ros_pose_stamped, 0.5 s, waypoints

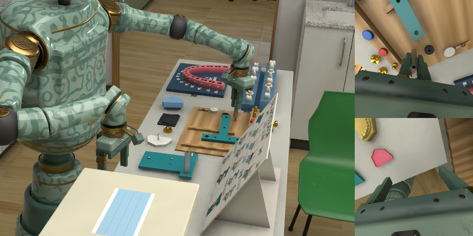R 381 -278 121, 0 0 -100, 0 -100 0, 110. L 515 412 75, 0 0 -100, -86 52 0, 15. Base. Camera 1062 -1510 974, -34 83 -44, 92 39 4
right_pose: {position: {x: 0.3814, y: -0.2781, z: 0.1207}, orientation: {x: 1.000, y: 0.000, z: -0.001, w: 0.000}}
right_gripper: {position: 0.1100}
left_pose: {position: {x: 0.5149, y: 0.4119, z: 0.0752}, orientation: {x: -0.491, y: 0.871, z: 0.001, w: 0.001}}
left_gripper: {position: 0.0150}
base: {forward: 0.0000, left: 0.0000, turn_left: 0.000}

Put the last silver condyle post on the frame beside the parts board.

right_pose: {position: {x: 0.3812, y: -0.2783, z: 0.1207}, orientation: {x: 1.000, y: 0.000, z: 0.000, w: 0.000}}
left_pose: {position: {x: 0.5027, y: 0.3042, z: 0.1292}, orientation: {x: -0.673, y: 0.739, z: -0.001, w: -0.001}}
left_gripper: {position: 0.0002}
base: {forward: 0.0000, left: -0.0001, turn_left: 0.000}
